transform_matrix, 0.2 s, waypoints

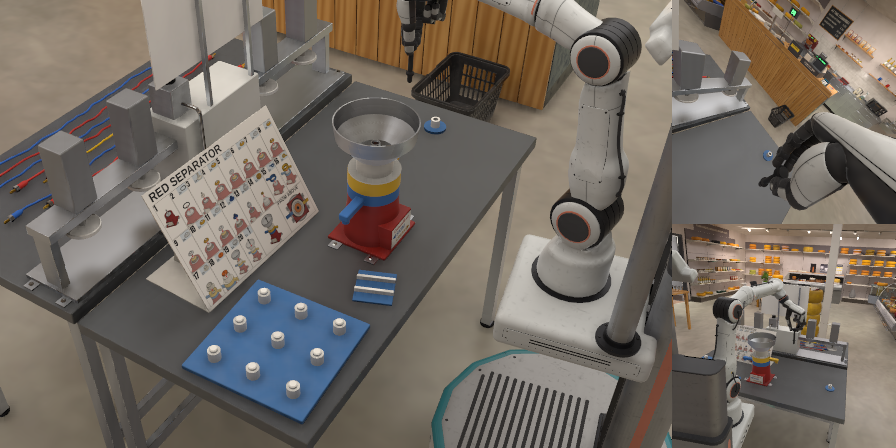R 537 -268 1172, 0 -2 -100, 22 -98 2, 16, tips 22 44 177, 34 80 178, 8 84 178, -14 61 79, -31 59 72. Base. Camera 53 1395 2086, 28 -71 -65, -93 -37 0
matrix: 0.975 0.220 0.000 0.537 0.220 -0.975 -0.023 -0.268 -0.005 0.023 -1.000 1.172; gripper: 0.016; thumb: 0.022 0.044 0.177; index: 0.034 0.080 0.178; middle: 0.008 0.084 0.178; ring: -0.014 0.061 0.079; little: -0.031 0.059 0.072
base: 0.000 0.000 0.000

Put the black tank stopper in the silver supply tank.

matrix: 0.958 0.288 -0.006 0.538 0.288 -0.958 -0.007 -0.220 -0.008 0.005 -1.000 1.194; gripper: 0.002; thumb: 0.023 0.054 0.174; index: 0.033 0.075 0.177; middle: 0.008 0.079 0.176; ring: -0.014 0.062 0.079; little: -0.030 0.058 0.073
base: 0.000 -0.001 0.000
